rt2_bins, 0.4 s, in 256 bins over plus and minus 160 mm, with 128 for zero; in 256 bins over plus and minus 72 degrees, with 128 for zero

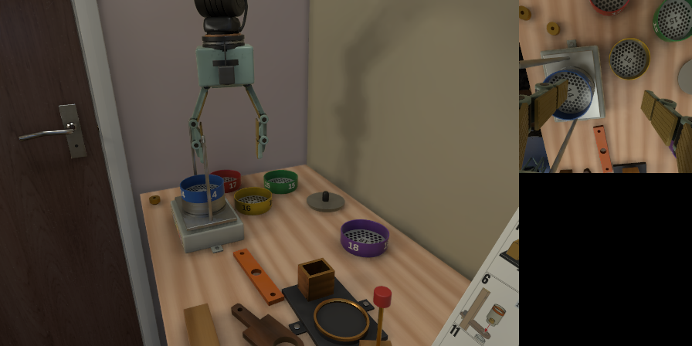R 622 761 983, 0 1 -100, 97 -23 0, 121. Camera 409 -43 1273, 31 87 -39, 94 -35 -3

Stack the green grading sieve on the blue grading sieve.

0 184 167 105 135 126 119 79
